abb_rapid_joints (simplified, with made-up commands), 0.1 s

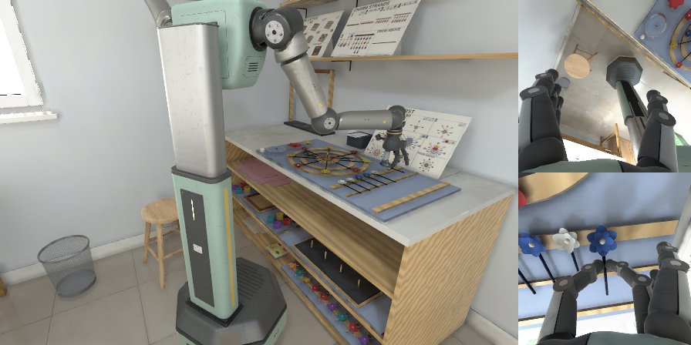R joints 17 17 45 71 -46 -88 28, 477 -582 862, 9 -6 -99, 86 -49 10, 0, tips 0 -10 145, 23 81 144, 0 8 146, -23 80 144. L joints 161 52 -139 121 -84 39 -127, 411 329 1316, 0 0 -100, 0 -100 0, 126, tips 0 76 145, 23 -74 147, 0 -74 147, -23 -74 147. Torso joints 888. Base. Camera -792 -690 1308, 78 50 -38, 53 -85 -2
T_ROB_R: MoveAbsJ [16.8,17.0,45.2,71.0,-46.1,-88.3,28.1], v10, fine, tool0;
T_ROB_R: g_MoveTo 0.4;
T_ROB_R: Set_thumb [0.0,-10.1,144.6];
T_ROB_R: Set_index [23.0,80.9,144.3];
T_ROB_R: Set_middle [0.0,8.0,146.4];
T_ROB_R: Set_ring [-23.0,79.8,144.3];
T_ROB_L: MoveAbsJ [161.4,51.9,-138.8,121.0,-83.7,39.1,-126.8], v10, fine, tool0;
T_ROB_L: g_MoveTo 126.1;
T_ROB_L: Set_thumb [0.0,75.7,144.9];
T_ROB_L: Set_index [23.0,-74.0,146.6];
T_ROB_L: Set_middle [0.0,-74.0,146.6];
T_ROB_L: Set_ring [-23.0,-74.0,146.6];
Set_torso [888.0];
Set_base [0.0,0.0,0.0];

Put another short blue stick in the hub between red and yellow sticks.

T_ROB_R: MoveAbsJ [17.7,13.6,45.5,75.8,-46.3,-92.8,29.7], v200, fine, tool0;
T_ROB_R: g_MoveTo 0.0;
T_ROB_R: Set_thumb [0.0,-4.4,142.1];
T_ROB_R: Set_index [23.0,80.8,144.4];
T_ROB_R: Set_middle [0.0,-1.7,141.8];
T_ROB_R: Set_ring [-23.0,78.9,144.7];
Set_base [0.2,0.0,0.0];
